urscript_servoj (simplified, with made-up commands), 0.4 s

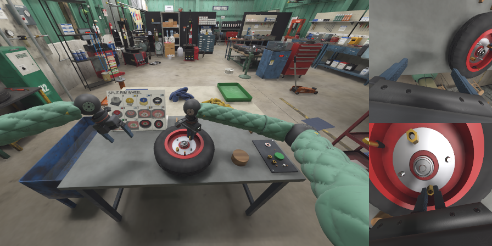R joints 68 36 -75 114 -106 98 123, 671 -63 887, 0 0 -100, 75 66 0, 16. L joints 74 72 -76 126 -83 76 48, 603 303 968, 0 -34 -94, -6 -94 34, 110. Torso joints 656. Base. Camera 147 -1 1426, 77 -4 -63, -5 -100 0
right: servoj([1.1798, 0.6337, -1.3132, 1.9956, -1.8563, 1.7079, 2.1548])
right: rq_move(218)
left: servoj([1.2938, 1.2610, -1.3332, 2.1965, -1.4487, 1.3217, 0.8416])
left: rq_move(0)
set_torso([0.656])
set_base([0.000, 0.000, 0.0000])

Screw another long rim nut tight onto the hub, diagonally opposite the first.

right: servoj([1.1218, 0.6190, -1.2458, 1.9929, -1.8909, 1.7574, 2.8359])
right: rq_move(192)
set_base([0.000, 0.000, 0.0002])
